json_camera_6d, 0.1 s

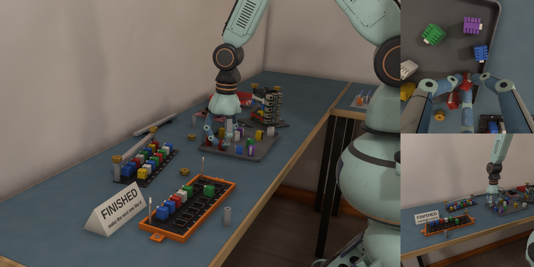R 65 24 1225, -5 94 34, -69 21 -69, 17, tips 0 -16 146, 14 8 146, -15 8 146. Base. Camera 465, 5 -94 -34
{"arm": {"position": [0.065, 0.024, 1.225], "rotation": [0.718, 0.268, -0.642, -0.694, 0.209, -0.689], "gripper": 0.017, "thumb": [0.000, -0.016, 0.146], "index": [0.014, 0.008, 0.146], "middle": [-0.015, 0.008, 0.146]}, "base": [0.000, 0.000, 0.000]}

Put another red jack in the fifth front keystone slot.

{"arm": {"position": [0.066, 0.007, 1.219], "rotation": [0.715, 0.269, -0.645, -0.697, 0.207, -0.686], "gripper": 0.002, "thumb": [0.000, -0.010, 0.143], "index": [0.005, 0.003, 0.142], "middle": [-0.006, 0.003, 0.141]}, "base": [0.000, 0.000, 0.000]}
